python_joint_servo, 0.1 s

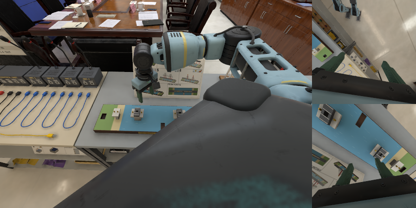R joints 106 50 -97 105 86 -81 46, 473 -257 954, 1 1 -100, -16 99 0, 64. L joints 126 65 -79 121 -67 109 -119, 358 304 1181, 0 0 -100, 0 100 0, 110. Torso joints 475. Base. Head -38 51. Camera 126 -47 1390, 50 -39 -78, -61 -79 0
right.servo_j([1.843, 0.881, -1.698, 1.838, 1.506, -1.420, 0.802])
right.gripper.move(0.064)
left.servo_j([2.206, 1.127, -1.383, 2.109, -1.178, 1.908, -2.076])
left.gripper.move(0.110)
torso.move(0.475)
base.move(0.000, 0.000, 0.000)
head.move(-0.661, 0.891)

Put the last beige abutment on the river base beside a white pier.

right.servo_j([1.851, 1.056, -1.696, 1.920, 1.506, -1.434, 0.979])
left.servo_j([2.200, 1.127, -1.387, 2.110, -1.182, 1.905, -2.077])
torso.move(0.477)
